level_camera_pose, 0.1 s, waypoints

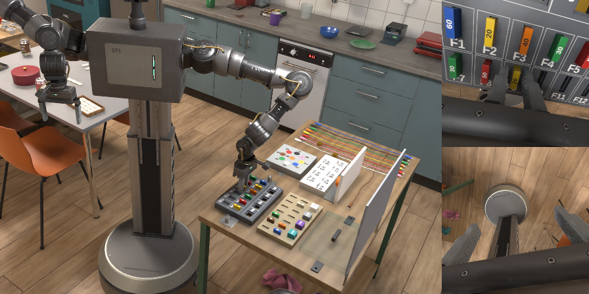R -512 813 1364, 0 100 0, -100 0 9, 110. L 159 1151 1455, -1 100 0, -58 0 -82, 22. Base. Camera 1169, 3 55 83, 100 -6 0
R372703591500600500400500509110 L540788614499600500442500418022 B500500500

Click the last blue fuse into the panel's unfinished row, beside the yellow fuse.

L540781613
